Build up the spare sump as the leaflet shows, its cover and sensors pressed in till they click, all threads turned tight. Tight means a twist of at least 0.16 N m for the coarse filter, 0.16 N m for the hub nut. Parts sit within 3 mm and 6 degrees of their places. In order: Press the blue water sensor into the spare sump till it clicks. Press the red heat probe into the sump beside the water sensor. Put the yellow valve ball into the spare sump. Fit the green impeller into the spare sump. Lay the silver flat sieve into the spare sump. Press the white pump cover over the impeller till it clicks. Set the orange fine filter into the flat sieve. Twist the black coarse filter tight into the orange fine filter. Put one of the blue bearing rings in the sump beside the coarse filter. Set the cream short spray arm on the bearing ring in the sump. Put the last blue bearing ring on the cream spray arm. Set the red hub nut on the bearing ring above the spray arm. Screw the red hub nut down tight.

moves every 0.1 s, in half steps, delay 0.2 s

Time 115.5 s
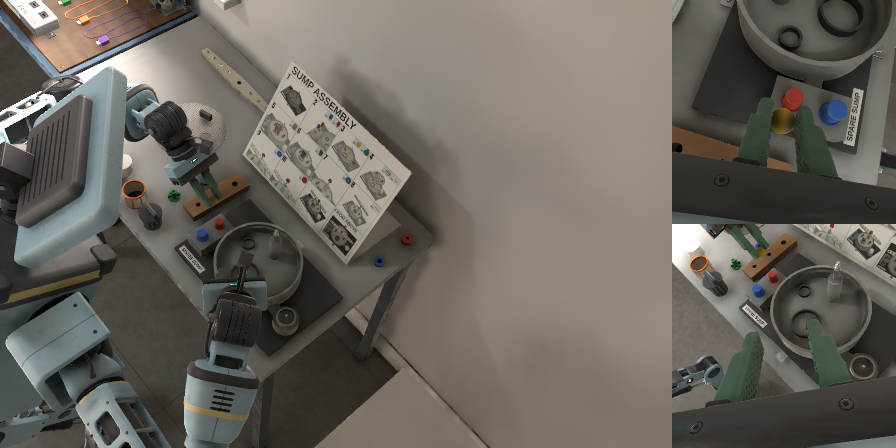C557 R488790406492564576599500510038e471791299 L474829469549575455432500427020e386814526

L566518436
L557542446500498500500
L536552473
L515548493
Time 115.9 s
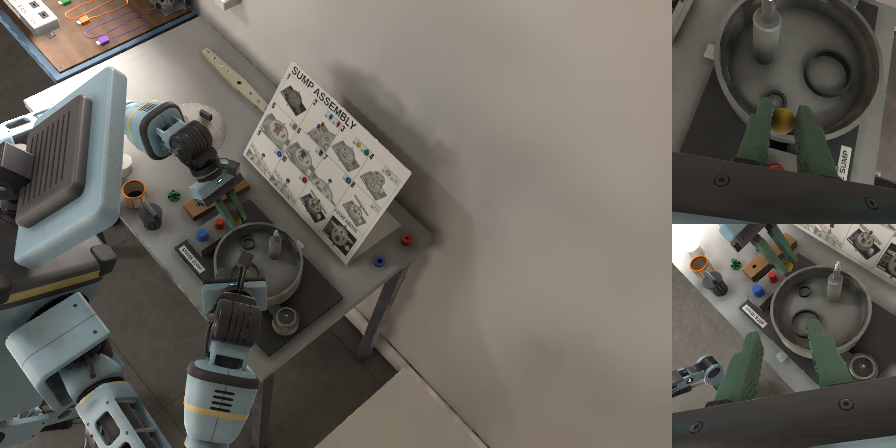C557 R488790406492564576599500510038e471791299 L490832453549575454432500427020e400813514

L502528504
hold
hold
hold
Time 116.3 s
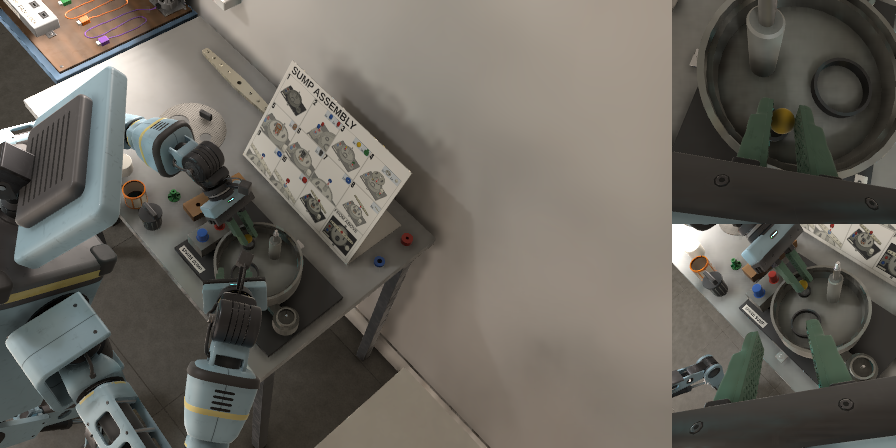C557 R488790406492564576599500510038e471791299 L492838453549574455432500426020e400816512

L500502500
L502506502
L502510502
L502512502
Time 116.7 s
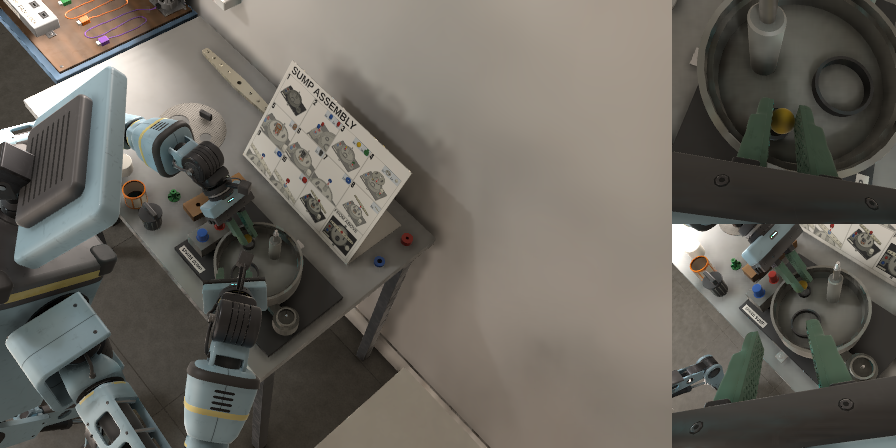C557 R488790406492564576599500510038e471791299 L492839453549574455432500426020e400816512

L502510502
L502510502
L500510500
L500510498
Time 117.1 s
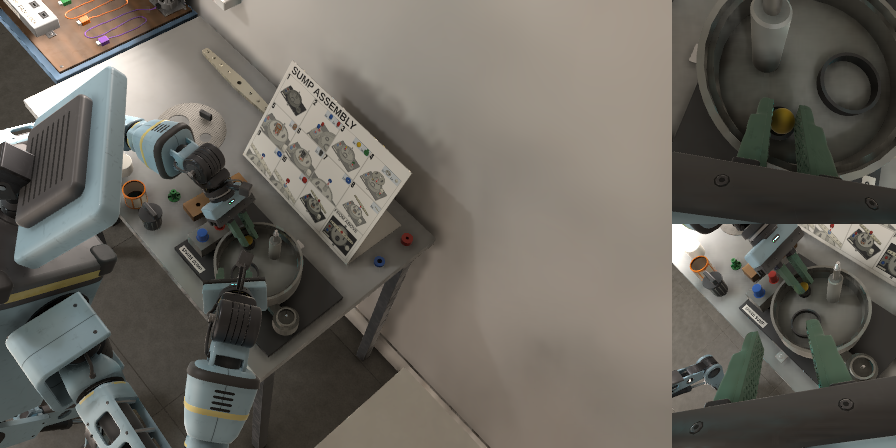C557 R488790406492564576599500510038e471791299 L493841453549574455432500426020e400817512

L500510500
L500512500
L500510500
L500500500500500500500
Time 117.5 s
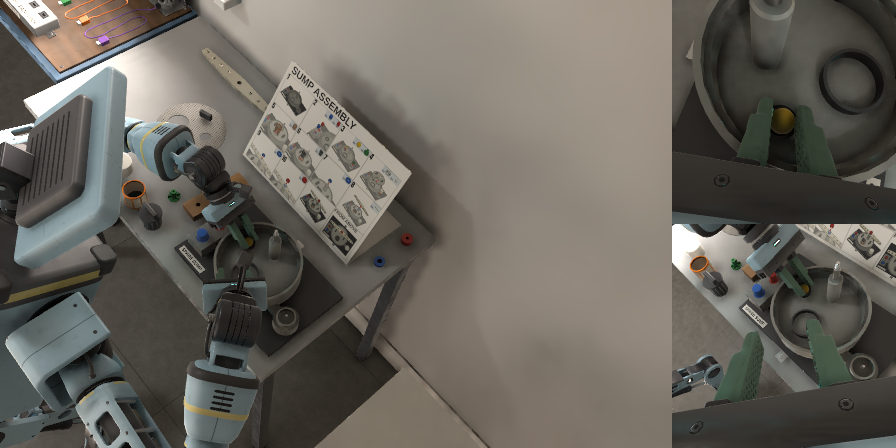C557 R488790406492564576599500510038e471791299 L493843453549574454432500426020e399819512

hold
hold
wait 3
L500500500500500500515
hold
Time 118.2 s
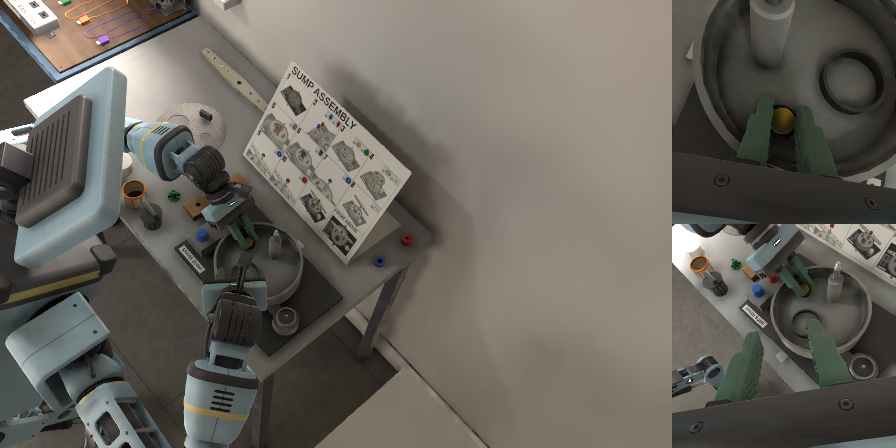C557 R488790406492564576599500510038e471791299 L493843453549574454432500426020e399819512

hold
hold
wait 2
R492514519500496500500 L500482502
R482528542498490500500 L497462506
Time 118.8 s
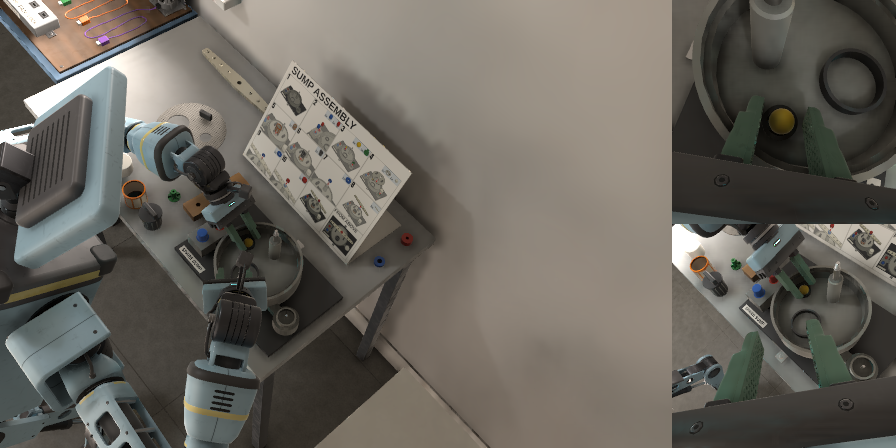C557 R488790406492564576599500510038e471791299 L493843453549574454432500426035e399819512

R474540565498484500500 L484446528500498500500
R467550577498480500500 L471442555500494500500
R464554584498480498500 L457456578498494498500
R462552584496480498500 L450474589498494496500
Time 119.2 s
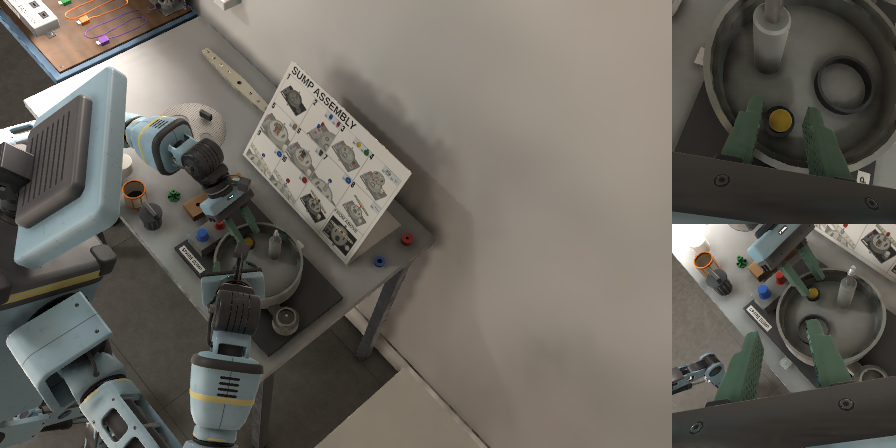C557 R483797416485565575598500519038e481791307 L491834457550574455433500426035e397814517

R462552584496480498500 L447488595498492496500
R464552584498480500500e556516589 L447494595498492498500
R464550584498482500500e550520588 L446500593498492498500
R464550584500482498500e543524598 L447500595498492498500
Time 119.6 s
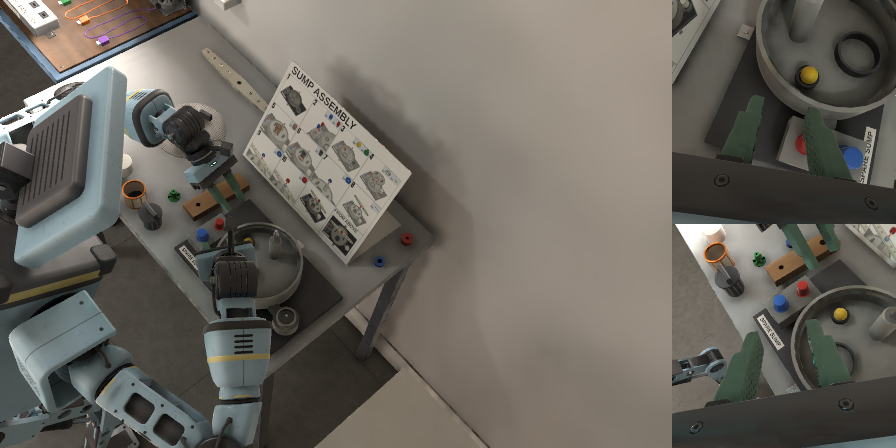C557 R475808434475567570594500534038e494795324 L480829476554572457438500422035e382815529

R462550584500482498500e537530597 L447504595498492498500
R462550584500482500500e529526598 L447504595498494496500
R461550582498482500500 L446508591498494498500
R461548582500484498500 L446506593498492498500
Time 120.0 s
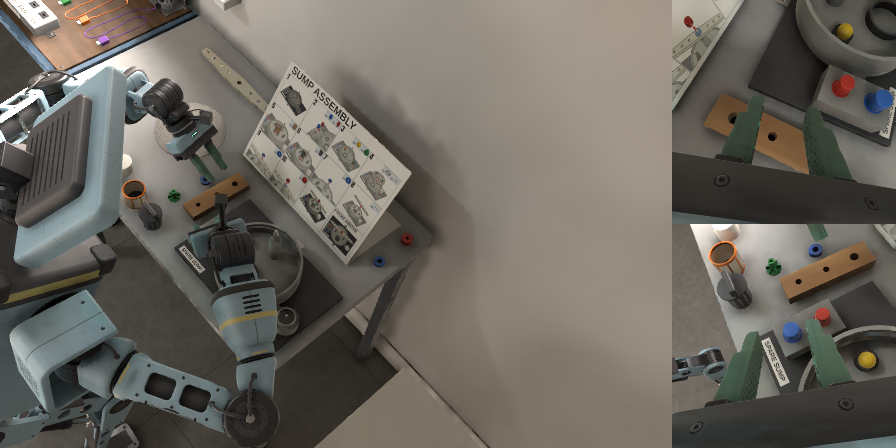C557 R467819452466568565588500547038e503801346 L468829496558570459442500418035e365817537

R459552582500484500500 L444508594498492498500
R457554578500484500500 L444510594498492498500
R455554577500484500500 L444510594500492498500
R454552571500486500500 L444508594500490498500
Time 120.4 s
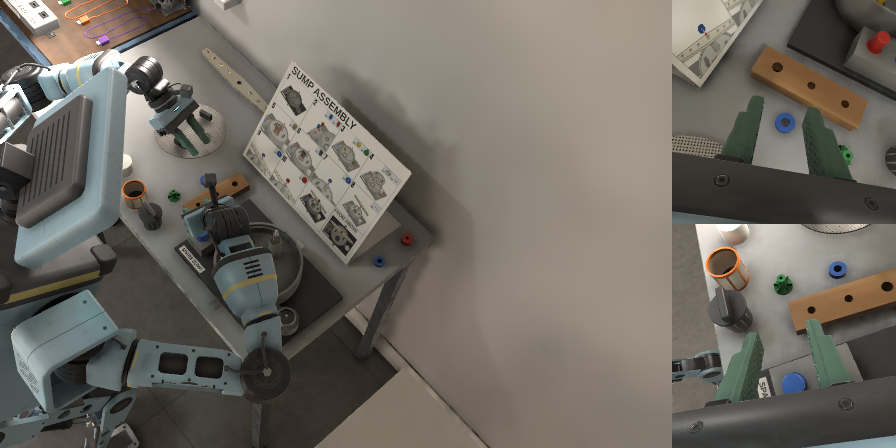C557 R458830470458568559582500558038e504808367 L457830516562569461447500415035e349818540

R463542556502490500500 L444508592498490498500
R473530539502494500500 L444508592498492498500
R488516519e496502520 L444508592500492498500
L444508590500492498500
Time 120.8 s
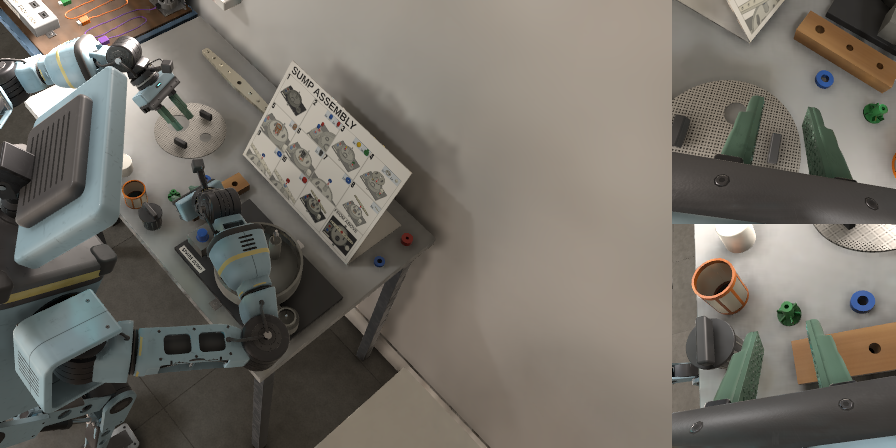C557 R449840483452568555576500565038e502814382 L445832536565567465453500412035e336817541

L454506571498492498500
L468502549498494498500e474490498
R500498500 L484502526
hold
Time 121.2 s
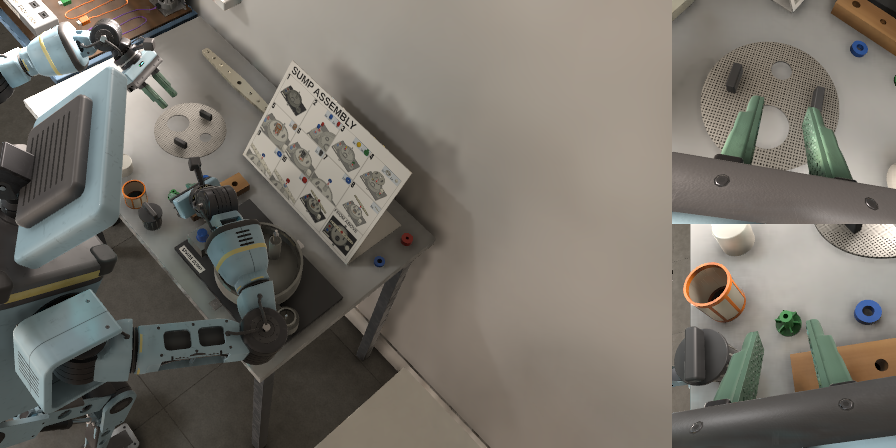C557 R448842485452568555575500566038e502813382 L434833553569565468458500409035e328816540

hold
hold
R494508505 L500500500
R489516511
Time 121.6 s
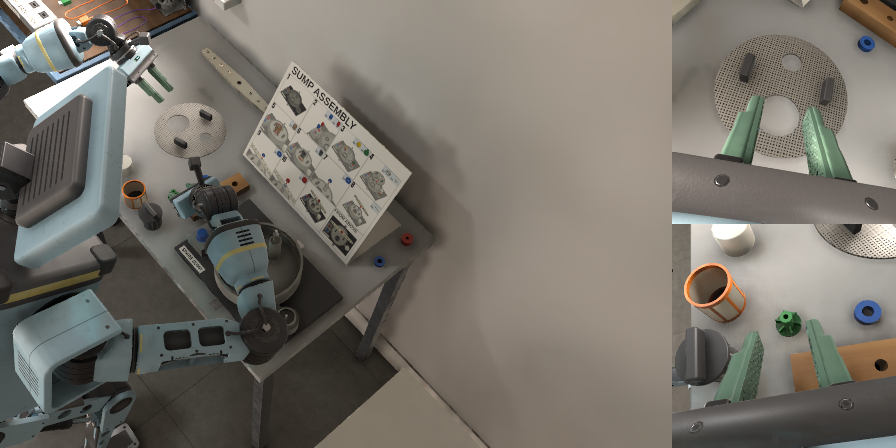C557 R448842485452568555575500566038e502813382 L433833555569565468459500409035e328816541

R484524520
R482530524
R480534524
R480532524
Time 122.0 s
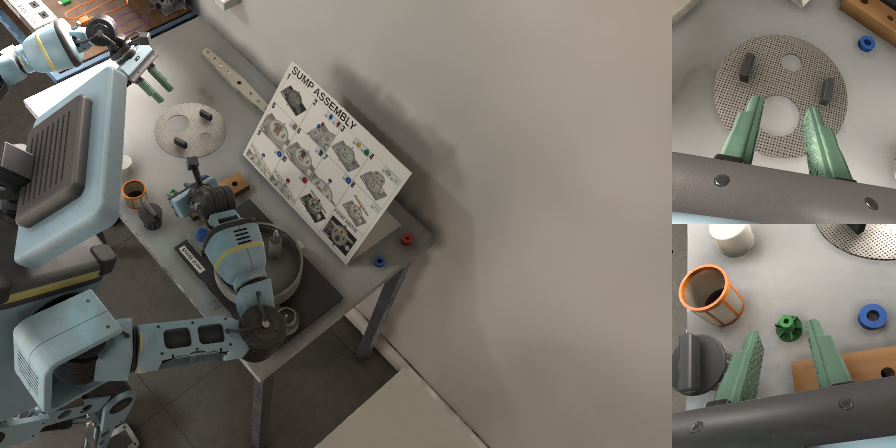C557 R446845488452568555575500566038e500816386 L433833555569565468459500409035e328816541

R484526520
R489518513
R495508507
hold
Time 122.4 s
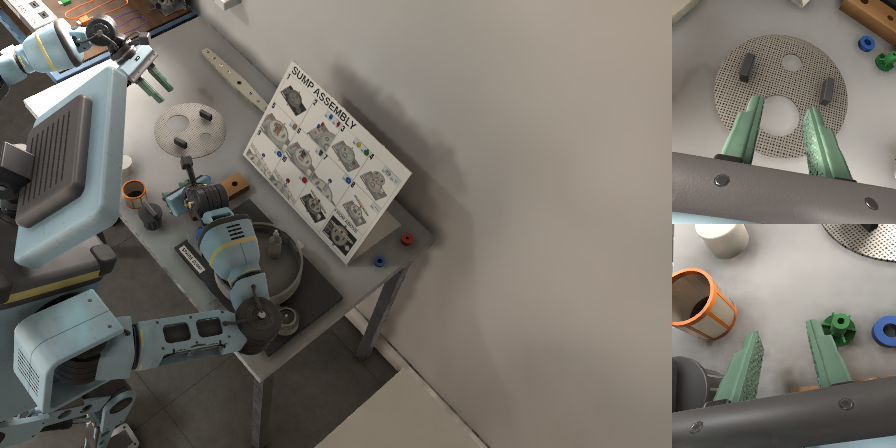C557 R442852492452568555575500566038e498819391 L433833555569565468459500409035e328816541

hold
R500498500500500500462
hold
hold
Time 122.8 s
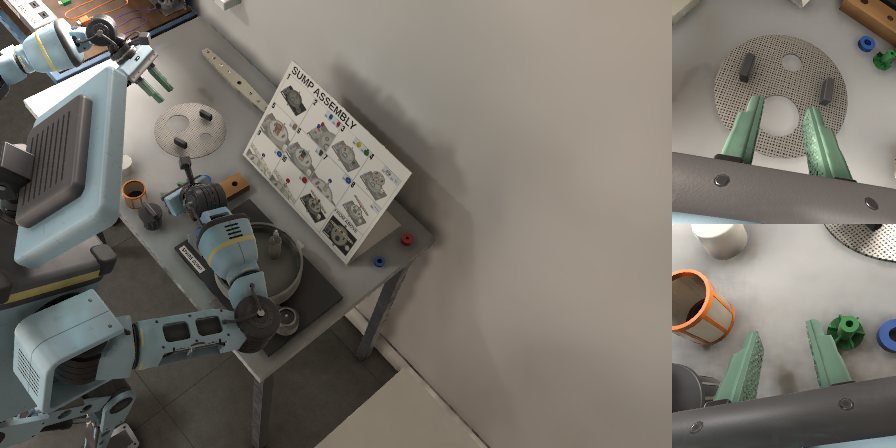C557 R442852493452568555575500566038e498819391 L433833555569565468459500409035e328816541

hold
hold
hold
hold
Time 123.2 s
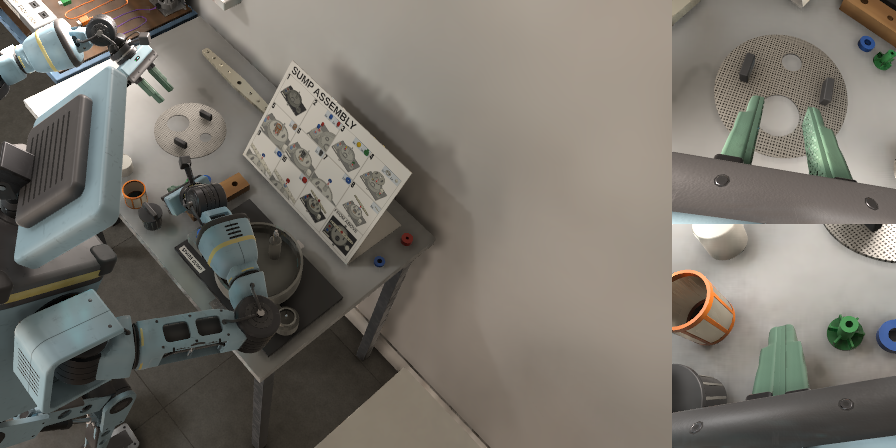C557 R442852493452568555575500566000e498819391 L433833555569565468459500409035e328816541

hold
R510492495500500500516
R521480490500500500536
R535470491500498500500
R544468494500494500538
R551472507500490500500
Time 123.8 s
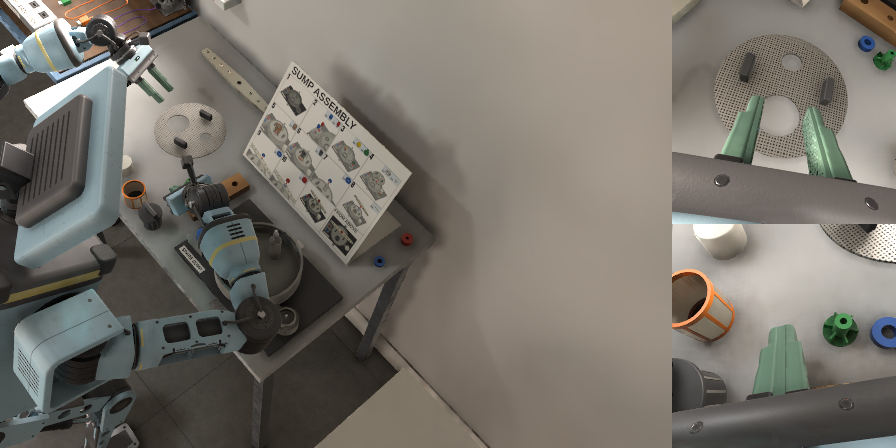C557 R446848491452568555575500566000e499817389 L433833555569565468459500409035e328816541

R552480519500486500500
R542486522500488500500
R530490517500492500500
R515494509500496500500
